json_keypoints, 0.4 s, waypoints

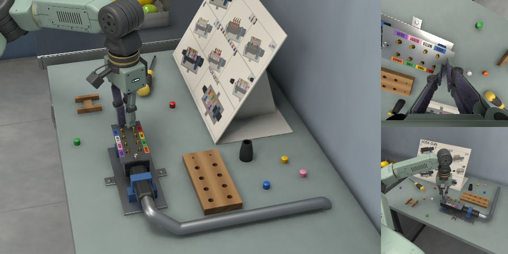R 660 29 88, 0 0 -100, -38 93 0, 9. Camera 521 -1103 905, 19 78 -60, 97 -24 0
{"arm": {"points": [659.7, 28.9, 207.9, 665.1, 16.3, 87.9, 654.3, 42.7, 88.0]}}

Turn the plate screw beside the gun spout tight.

{"arm": {"points": [657.2, 32.3, 207.5, 675.8, 23.4, 87.4, 637.7, 42.3, 87.6]}}
